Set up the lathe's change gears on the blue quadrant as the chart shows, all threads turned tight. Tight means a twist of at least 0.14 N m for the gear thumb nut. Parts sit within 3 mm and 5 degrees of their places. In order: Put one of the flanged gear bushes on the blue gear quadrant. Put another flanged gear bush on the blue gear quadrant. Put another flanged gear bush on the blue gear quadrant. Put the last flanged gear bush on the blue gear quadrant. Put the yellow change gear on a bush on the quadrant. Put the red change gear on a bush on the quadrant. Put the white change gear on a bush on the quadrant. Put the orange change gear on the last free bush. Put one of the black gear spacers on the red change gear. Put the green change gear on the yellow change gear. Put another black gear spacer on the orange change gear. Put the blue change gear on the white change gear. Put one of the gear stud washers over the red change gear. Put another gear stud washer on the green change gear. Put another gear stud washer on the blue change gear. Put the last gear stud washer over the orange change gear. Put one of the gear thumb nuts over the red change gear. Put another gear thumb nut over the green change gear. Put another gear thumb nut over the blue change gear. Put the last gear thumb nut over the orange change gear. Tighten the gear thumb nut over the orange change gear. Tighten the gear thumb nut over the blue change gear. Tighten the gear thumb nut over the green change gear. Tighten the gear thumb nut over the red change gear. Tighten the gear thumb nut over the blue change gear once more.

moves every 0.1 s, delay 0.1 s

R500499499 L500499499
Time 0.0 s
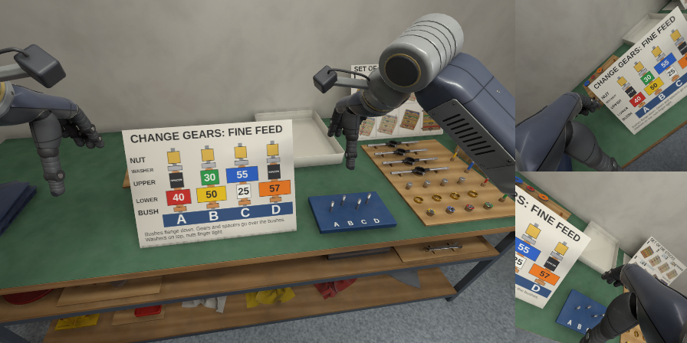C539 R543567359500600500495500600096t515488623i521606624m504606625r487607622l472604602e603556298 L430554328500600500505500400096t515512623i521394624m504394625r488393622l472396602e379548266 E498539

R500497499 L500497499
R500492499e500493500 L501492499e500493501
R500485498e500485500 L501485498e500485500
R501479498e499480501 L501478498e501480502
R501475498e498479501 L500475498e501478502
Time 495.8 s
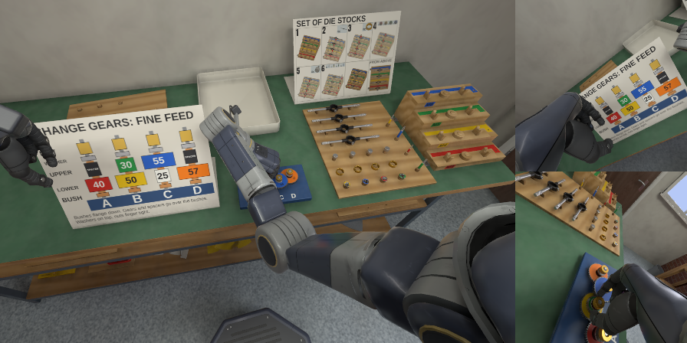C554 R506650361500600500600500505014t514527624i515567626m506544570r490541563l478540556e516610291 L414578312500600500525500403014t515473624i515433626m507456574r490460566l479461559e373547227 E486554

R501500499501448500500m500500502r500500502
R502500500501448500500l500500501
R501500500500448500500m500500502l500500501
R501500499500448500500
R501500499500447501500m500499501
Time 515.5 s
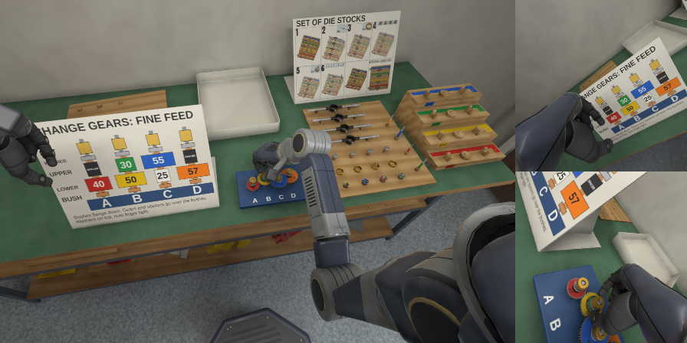C554 R506650361500600500426500567014t515526624i515568625m506543574r490540566l478539560e540625274 L414578312500600500525500403014t515473624i515433626m507456574r490460566l479461559e372547227 E486554

Rt500504500i500497500
Rt500504500i500497500
Ri500497500
Rt500504500i500496500
Rt500503499i500498499
Rt501510497i501491497m500500498r500500498l501501498
Rt502517494i503484494m500500497r500500497
Rt502519493i503482494m500500497r500500497l501501497
Rm500500497r500500497
Rm500500497r500500497l500500498
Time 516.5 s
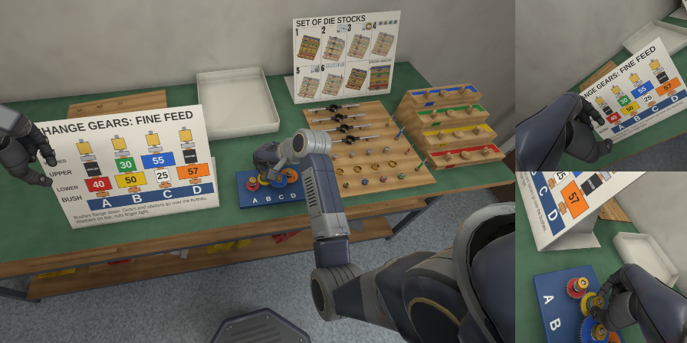C554 R506650361500600500426500567005t516534624i516563625m506544571r490541563l479540557e540625274 L414578312500600500525500403014t515473624i515433626m507456574r490460566l479461559e372547227 E486554

Rm500500497r500500497l500500498
Rm500500497l500500498
R500499499500507500500m500500497r500501497l500501498
R500500499500520500500
R500500499500529500500m500500497r500501498l500501498
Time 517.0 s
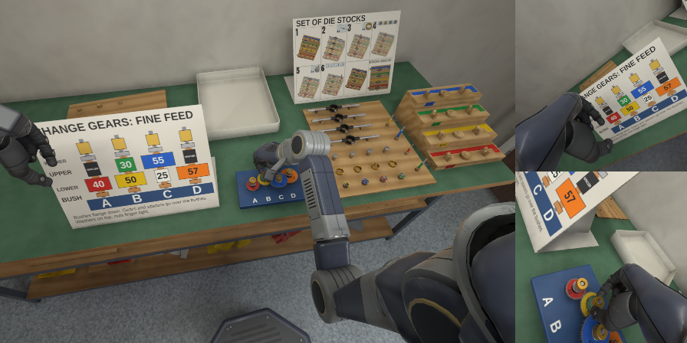C554 R506650361500600500432500573005t515534624i516562625m506544566r490541558l478541554e540625273 L414578312500600500525500403014t515473624i515433626m507456574r490460566l479461559e372547227 E486554

R501499499500532500500
R501499500500532500500t505518494m500501498r500501498l500501498
R501500500500532500500
R501500500500532500500t508518494m500501499r500501499e492499498
R502500500500532500500
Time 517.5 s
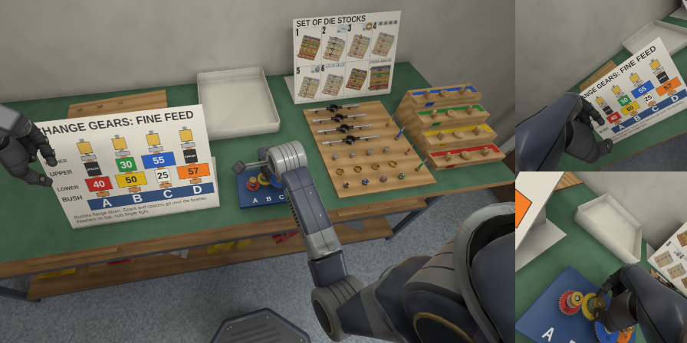C554 R506650361500600500484500599005t510534623i517562625m506545563r490542556l478542551e541626268 L414578312500600500525500403014t515473624i515433626m507456574r490460566l479461559e372547227 E486554

R502499500500533499500t511518494
R501499500500533499500
R500499500500532500500
R499499500500532500500t511519494i501485495
R498499500500525500500
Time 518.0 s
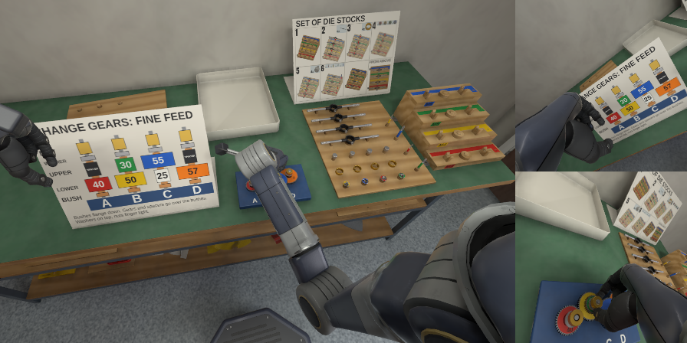C554 R507650361500600500543500590004t510534623i517560624m506545563r490543556l478542551e533625271 L414578312499600500525500403014t515473624i515433626m507456574r490460566l479461559e372547227 E486554

hold
R496499501500502501500t512517494i502488496
hold
hold
R500500500500500500500
Rt513517494i502487495
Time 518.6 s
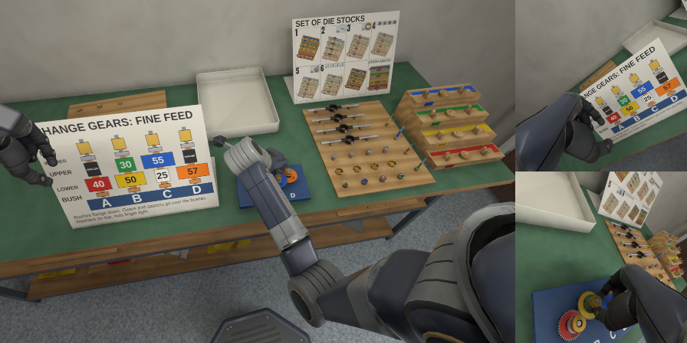C554 R507650361500600500558500581002t511536623i516560624m506545563r490543556l478542551e529623274 L414578312499600500525500403014t515473624i515433626m507456574r490460566l479461559e372547228 E486554

hold
hold
Rt510515495i501490496
Rt505507498i501495498
Rt499500500i500501500
Rt500498500i500502500
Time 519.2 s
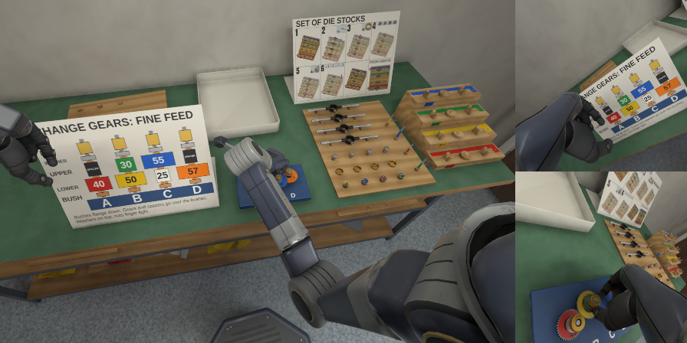C554 R507650360501600500558500581002t512536623i516559624m506545563r490543556l478542551e530623274 L414578312500600500525500403014t515473624i515433626m507456574r490460566l479461559e372547228 E486554

Rt501497500i500502500
Rt502496500i500503500
hold
Rt502499500i500502500
Ri500499500
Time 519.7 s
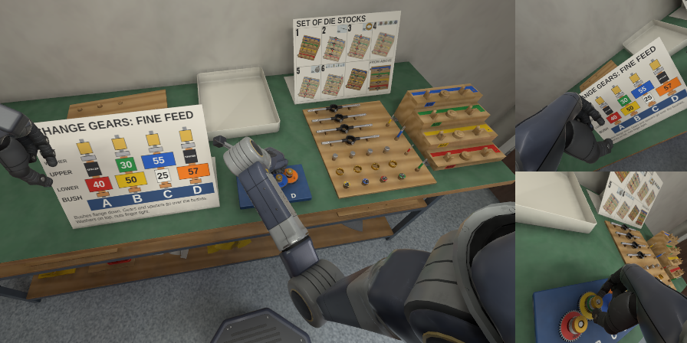C554 R507650360501600500558500581009t512530623i516564624m506545563r490543556l478542551e530623274 L414578312500600500525500403014t515473624i515433626m507456574r490460566l479461559e372547227 E486554

R501499500500490501500
R499499501500476501500
R499499501500466501500
R500499500500460501500
R501500499501458501500t500501500
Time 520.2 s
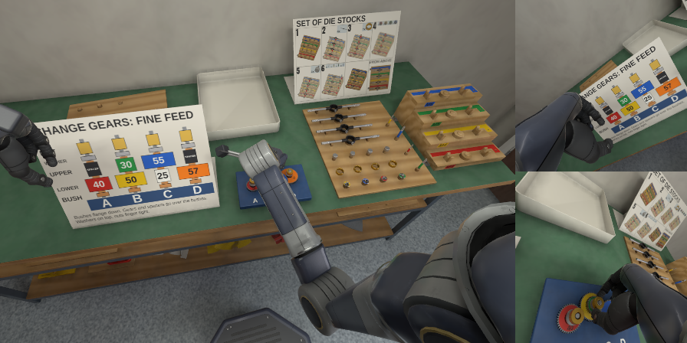C554 R506650361500600499523501597009t513530624i516563624m506545563r490543556l478542551e535625271 L414578312500600500525500403014t515473624i515433626m507456574r490460566l479461559e372547227 E486554

R501500499501458501500
R501499499500458500500
R501499499500458500500
R501500499500461501500
R502500499500465501500i500498500
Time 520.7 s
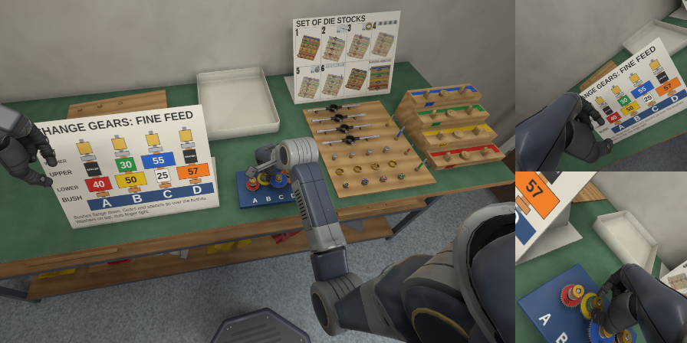C554 R506650361501600500447501585009t513530624i516564624m506545563r490543556l478542551e540626270 L414578312500600500525500403014t515473624i515433626m507456574r490460566l479461559e372547227 E486554

R501499499500476501500
R501499499501490501500
Ri500498499
R501500498500500500500
R501500499
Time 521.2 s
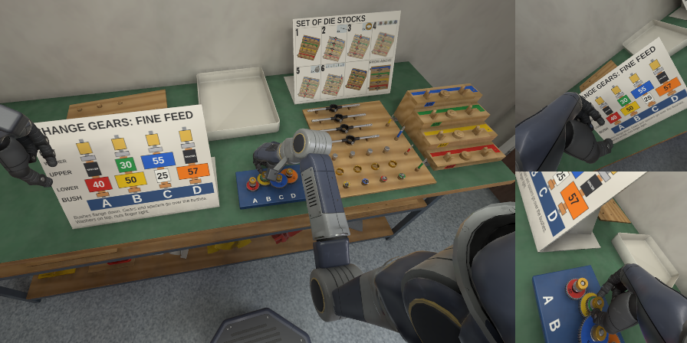C554 R506650361499600501426499567009t513530624i515563624m506545563r490543556l478542551e540625274 L414578312500600500525500403014t515473624i515433626m507456574r490460566l479461559e372547227 E486554

hold
Ri501497499
hold
Rt502503501i500503501m500498512r500498510l501497509
Ri499504501
Rt502507498i500496499m500500508r500499507l501498506
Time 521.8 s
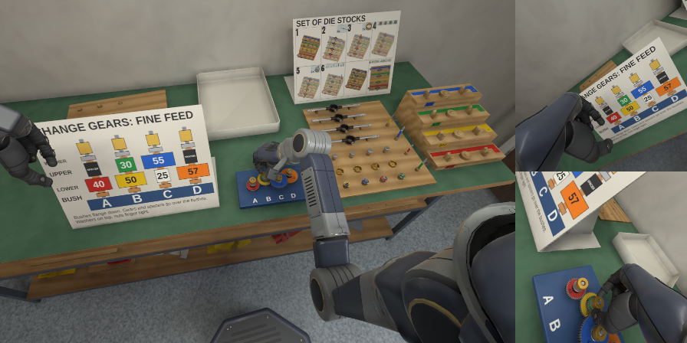C554 R506650361500600500426500567008t513531624i516564624m506544566r490542558l478541553e540625274 L414578312500600500525500403014t515473624i515433626m507456574r490460566l479461559e372547227 E486554

Rt503518493i502482494m500501499r500500499l500501499
Rt505528487i505472488m500500497r500500497l501500497
Rt504528488m500500497r500500497l501500497
Rt504529488i505473489m500500497r500500497l501501498
Ri505474489m500500497r500500497l500500498
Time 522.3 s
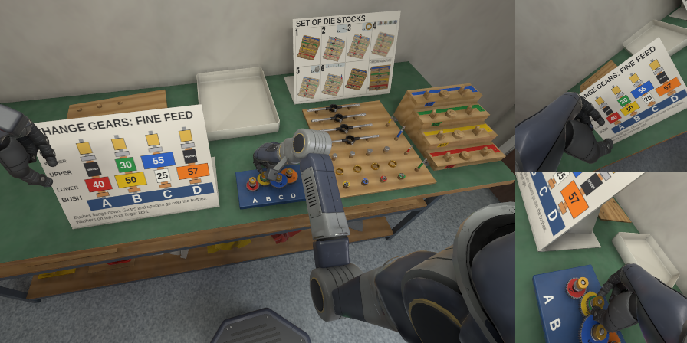C554 R506650361500600500426500567004t514534623i515562624m507543571r490540562l479539556e539625274 L414578312500600500525500403014t515473624i515433626m507456574r490460566l479461559e372547227 E486554

Rt505529487m500500497r500500497l500500498
Rm500500497r500500497l500500498
R501499499500502500500
R501499499500508500500m500500497r500501498l500501498
R500499499500514500500
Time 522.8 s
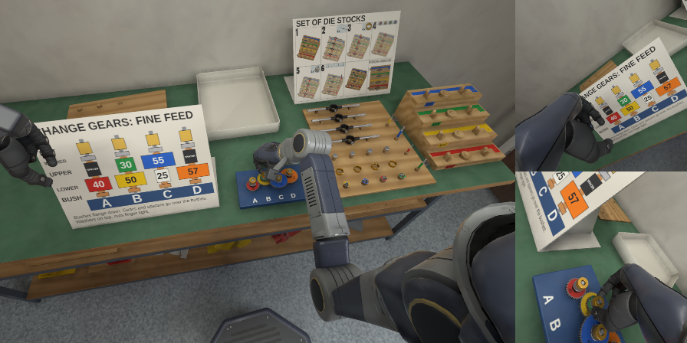C554 R506650361500600500426500568004t514534624i515562624m507544566r490540558l479540553e539625274 L414578312500600500525500403014t515473624i515433626m507456574r490460566l479461559e372547227 E486554

R501499499500516500500
R501499500500516500500m500501498r499501499l500501499
R501499500500516500500
R500499499500516500500
R500499499500516499500t508524490i504478491r500502499
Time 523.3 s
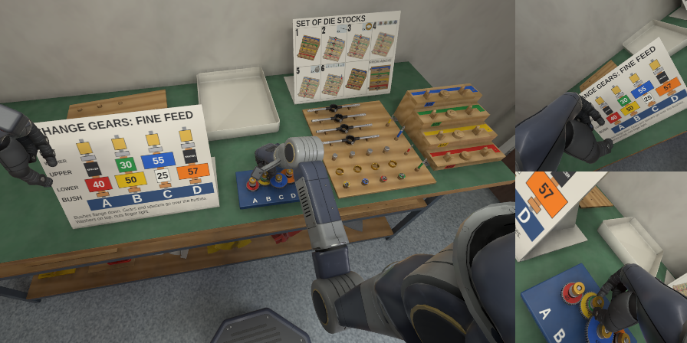C554 R506650361500600500448500586004t511534623i515562624m507545563r490542556l478541551e540626270 L414578312500600500525500403014t515473624i515433626m507456574r490460566l479461559e372547227 E486554

R501499499500516499500t509522491i504481492
R501499500500516500500t510525490i504478491
R501499499500516500500t511528488i504475489
R500499499500516500500t512529487i503475488
R499499499500516500500i505475489
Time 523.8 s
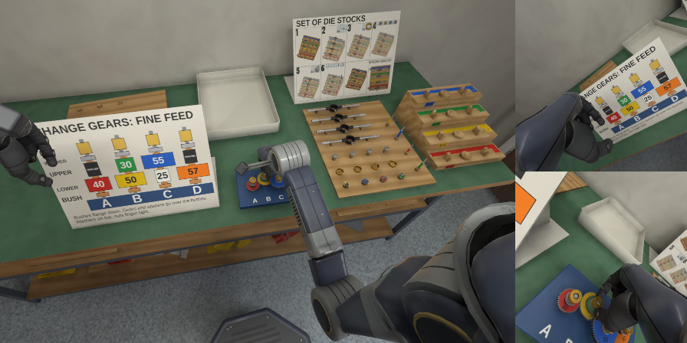C554 R507650361500600500476500597003t510535623i515561624m507545563r490543556l478541551e540626268 L414578312500600500525500403014t515473624i515433626m507456574r490460566l479461559e372547227 E486554

R498499499500516500500
R497498498500514500500t512526488
R495498498500507500500
R491498498500501501500t507519491i504478489
hold
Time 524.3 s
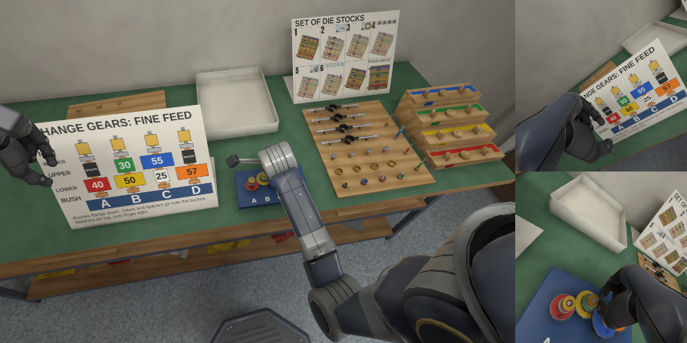C554 R508650361501600500502500600000t511546619i517555623m507545562r490544556l478541551e538626268 L414578312499600500525500403014t515473624i515433626m507456574r490460566l479461559e371547227 E486554

hold
R499499498500500500500t506510495i504477489
R500499497t506510495
Rt506512495
Rt507513494i504478488
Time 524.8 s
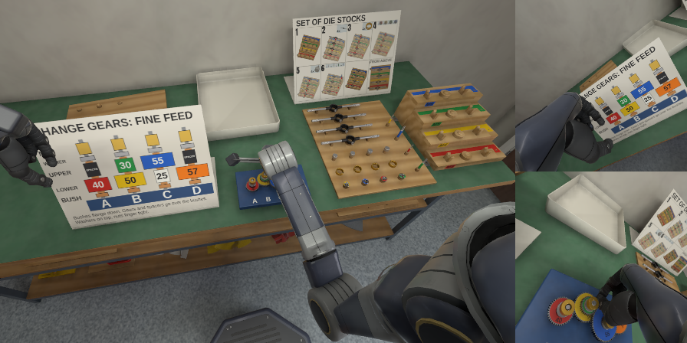C554 R508650362500600501503499600000t511553617i517553623m507545562r490544556l478541551e539626268 L414578312499600500525500403014t515473624i515433626m507456574r490460566l479461559e372547226 E486554

Ri505477488
R501499499500500500500
hold
Rt509512493i505479489
hold
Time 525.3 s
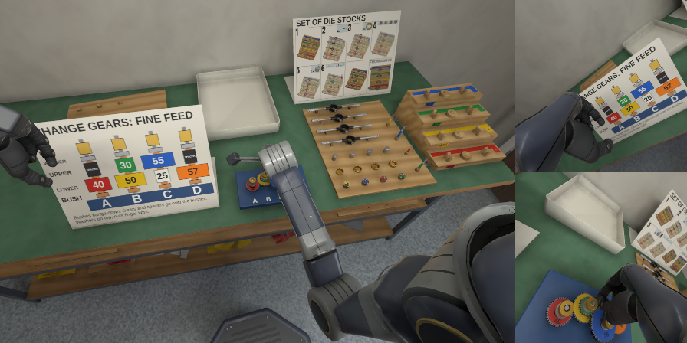C554 R509650362500600501504499600000t508554617i517551622m507545562r490544556l478541551e539626268 L414578312500600500525500403014t515473624i515433626m507456574r490460566l479461559e372547227 E486554

R501499499500500500500t508512493
Rt508511492i506481490
hold
Rt508511492
Rt507511493i507483492
Rt507508494i505485493m500500501r500499501
Rt505495500i504498500m500499505r500500503l501499503
Rt502478504i502515505m499499510r500496506l501498507
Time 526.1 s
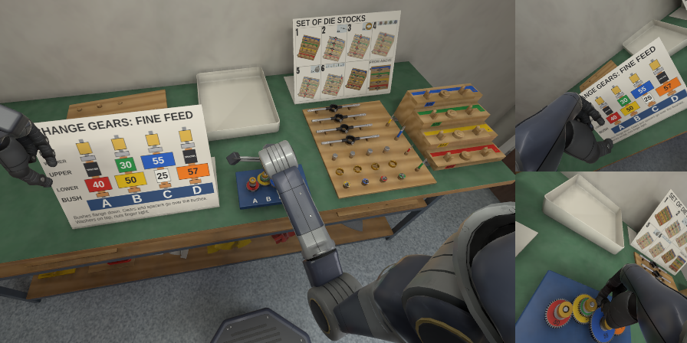C554 R509650363500600502505498600000t508552615i517549622m507545562r490543556l478541551e539626268 L414578312500600500525500403014t515473624i515433626m507456574r490460566l479461559e372547227 E486554

Rt501474505i501522506m499499506r500498508l500499505
Rt502478505i498520504m500500506l500499502
Rt503488503i498508500m500500504r500500504l500500502
Rt503497502i499500499
Rt502501502i499498499
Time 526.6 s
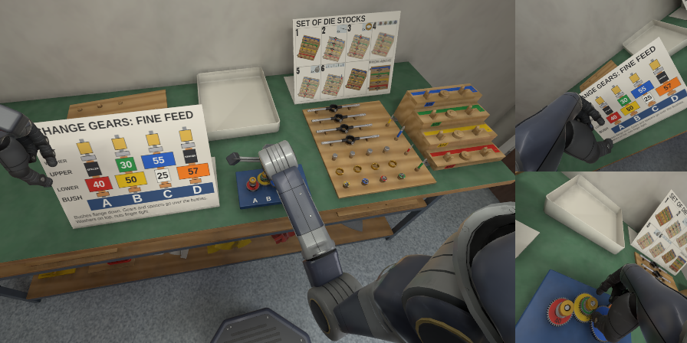C554 R509650363501600501504499600018t512524621i518571628m506543573r490540565l478539557e539626269 L414578312500600500525500403014t515473624i515433626m507456574r490460566l479461559e372547227 E486554

Ri499498499l500500501
Rt501502501i499499499
R499500497499491500500
R494500495498477501500
R493500494499467501500t501500501i499500500
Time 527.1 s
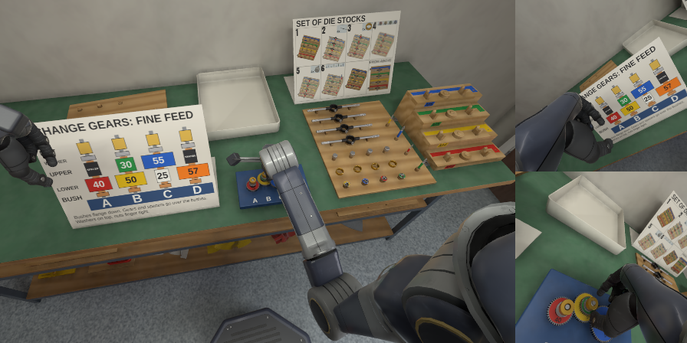C554 R508650362501600501499499600016t514525623i516568626m506543574r490540566l478539559e539626269 L414578312500600500525500403014t515473624i515433626m507456574r490460566l479461559e372547227 E486554

R497500496500459501500t501500501
R500500498500457501500
R501499500501461501500
R501499500501471501500t500501500
R501499499500486500500
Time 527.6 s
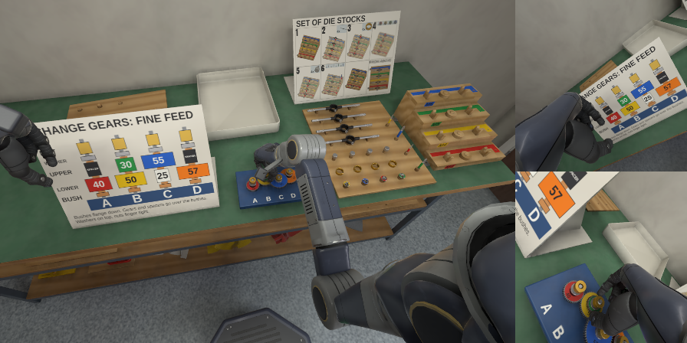C554 R506650361500600500434500575016t514525624i516568626m506543574r490540566l478539559e540625273 L414578312500600500525500403014t515473624i515433626m507456574r490460566l479461559e372547227 E486554

hold
R502500499500500500500
hold
hold
hold
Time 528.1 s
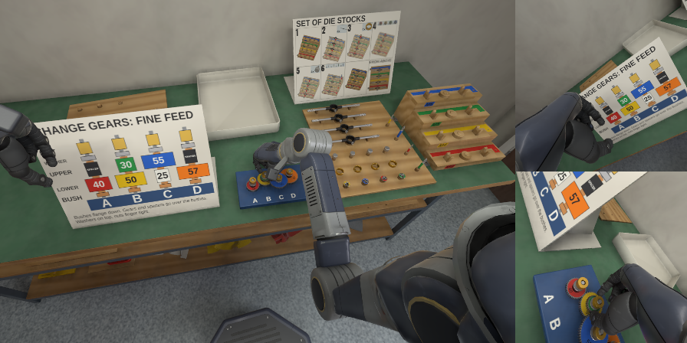C554 R506650361500600500425500566015t515526624i516568626m506543574r490540566l478539559e540625275 L414578312500600500525500403014t515473624i515433626m507456574r490460566l479461559e372547227 E486554

hold
R500499499
R500499499
hold
R501500500
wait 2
Rt501503500i500494500
Rt501505500i500492500
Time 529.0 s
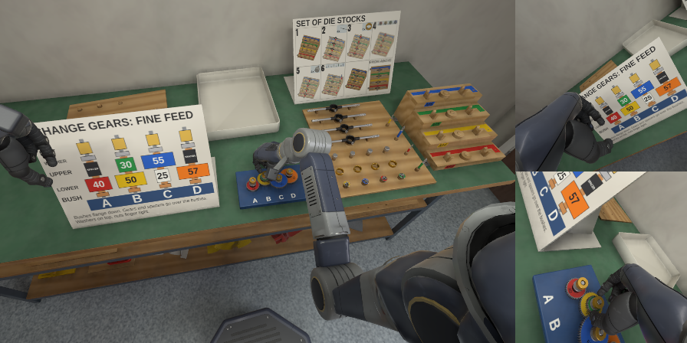C554 R506650361500600500425500567015t515526624i516568626m506543574r490540566l478539559e540625275 L414578312500600500525500403014t515473624i515433626m507456574r490460566l479461559e372547227 E486554

Ri500491500
Rt500504500i500493500
Rt499501500i500497499
Rt501510497i503484495m500500499r500500499
Rt502522492i505472488m500500497r500500497l501500498
Rt504531486i507464481
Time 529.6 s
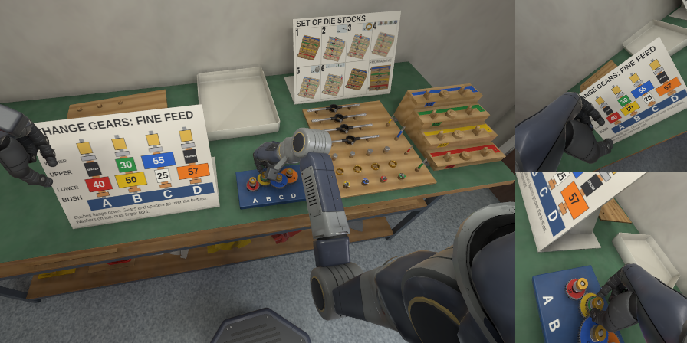C554 R506650361500600500425500567006t515531624i516561627m506544574r490540565l478539559e540625275 L414578312500600500525500403014t515473624i515433626m507456574r490460566l479461559e372547227 E486554

Ri506465482m500500497r500500497l501501497
Rm500500497r500500497
Rm500500497r500500497l500500498
Rm500500497r500500497l500500498
hold
R502499498500506500500m500500497r500501497l500501498
